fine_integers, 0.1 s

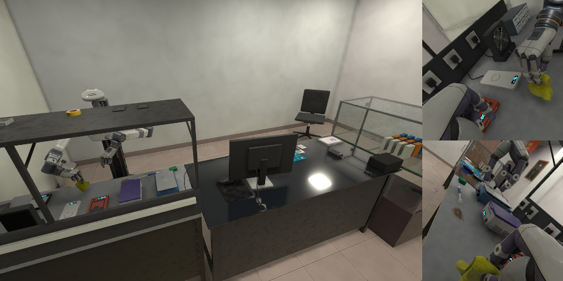R 680 -87 847, 11 38 -92, 28 88 39, 0, tips 15 35 125, 23 48 125, 7 48 126, -10 43 56, -22 42 51. L 664 93 939, -1 -21 -98, -76 63 -13, 21, tips 15 -21 124, 15 -72 125, 6 -43 74, -10 -40 66, -21 -40 59. Base. Camera 2043 465 1710, -85 27 -45, 31 95 -3
68038,-8657,84668,4636,29915,6137,0,1499,3544,12492,2327,4771,12484,693,4777,12571,-1004,4326,5565,-2167,4161,5102,66358,9282,93858,12712,-27531,2909,2122,1532,-2148,12444,1520,-7211,12521,638,-4330,7420,-1019,-4041,6617,-2132,-3951,5897,0,0,0

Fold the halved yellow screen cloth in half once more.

68203,-8280,84833,4628,29820,6547,0,1672,5588,11736,2048,3886,12094,530,3932,12142,-1035,4286,5561,-2122,4137,5131,66374,9287,93830,12711,-27529,2909,2136,1518,-2153,12447,1464,-7263,12543,634,-4331,7430,-1022,-4059,6626,-2096,-3954,5914,0,0,0
